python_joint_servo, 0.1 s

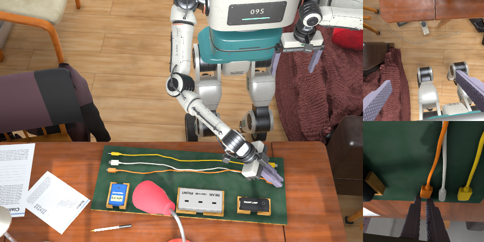R joints 53 11 -49 60 70 -58 141, 636 33 776, 29 65 -71, -91 41 0, 11. L joints 105 38 -78 128 -67 99 -87, 300 120 986, 0 0 -100, 0 -100 0, 128. Torso joints 295. Base. Camera 1251 -366 2113, -56 5 -83, 9 100 0
right.servo_j([0.930, 0.197, -0.856, 1.052, 1.225, -1.012, 2.456])
right.gripper.move(0.011)
left.servo_j([1.832, 0.659, -1.360, 2.229, -1.176, 1.729, -1.517])
left.gripper.move(0.128)
torso.move(0.295)
base.move(0.000, 0.000, 0.000)

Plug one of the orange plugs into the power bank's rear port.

right.servo_j([0.938, 0.190, -0.851, 1.027, 1.233, -1.013, 2.438])
right.gripper.move(0.023)
